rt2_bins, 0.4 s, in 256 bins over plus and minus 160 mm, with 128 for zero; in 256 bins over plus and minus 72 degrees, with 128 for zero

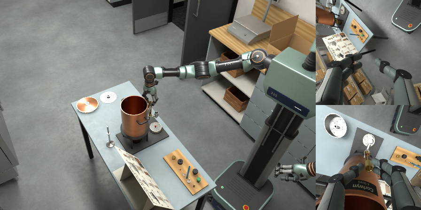R 492 -657 1102, 0 6 -100, -24 97 6, 18, tips 0 -19 146, 12 15 147, -12 17 147. L 419 193 1208, 22 -53 -82, -42 70 -57, 28, tips 0 23 145, 12 -22 147, -12 -22 146. Base. Camera 1311 236 2363, -48 -49 -73, -73 68 3

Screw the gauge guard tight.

0 128 128 128 127 130 86 255 128 130 127 128 124 127 128 126 128 128 128 128 128 128 128 197 128 128 128 128 128 128 128 128 128 128 128 128
